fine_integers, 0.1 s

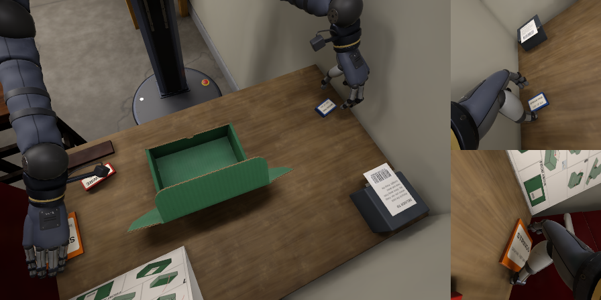R 680 -416 13, 7 -55 -83, 100 4 6, 96, tips 15 -20 119, 21 112 121, 4 114 121, -12 114 118, -28 109 99. L 557 397 77, 1 0 -100, -95 -33 0, 66, tips 15 -6 124, 24 -87 126, 7 -87 125, -10 -40 66, -21 -39 59. Base. Camera 829 -73 631, -35 18 -92, 35 94 5
68029,-41564,1301,18437,18898,-4908,9600,1527,-1961,11880,2119,11234,12140,417,11385,12150,-1232,11389,11773,-2774,10906,9896,55699,39652,7742,-25586,18228,-131,6627,1484,-607,12441,2417,-8727,12567,676,-8741,12530,-960,-4003,6599,-2144,-3926,5938,0,0,0

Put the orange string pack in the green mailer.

68023,-41883,1284,18436,18897,-4907,9600,1585,-2024,11896,2071,11554,11906,425,11386,12092,-1225,11409,11765,-2829,11151,9703,55702,39642,7744,-25585,18229,-130,6626,1494,-628,12441,2415,-8746,12566,673,-8759,12532,-961,-4007,6553,-2130,-3925,5941,-1,0,-2
